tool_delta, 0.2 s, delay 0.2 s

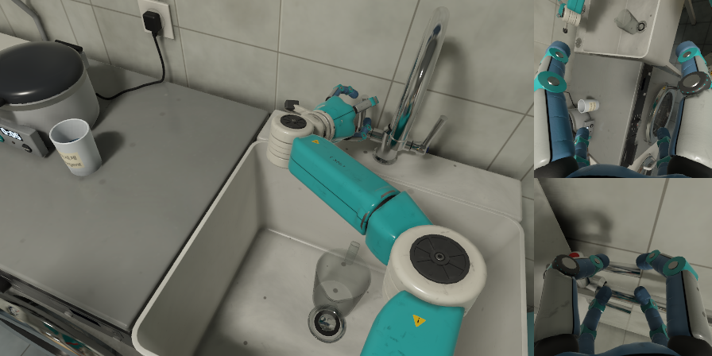R 194 469 584, 69 23 69, 57 -77 -30, 43, tips 0 -28 123, 28 0 123, 0 28 123, -28 0 123. L -365 245 57, 61 67 44, 48 13 -87, 126, tips 0 73 123, 73 0 123, 0 -73 123, -73 0 123. Camera 899, 2 76 65, 100 -3 0

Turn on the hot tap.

R508501531500500500501t500500500i500500500m500500500r500500500 L500500500500500500500
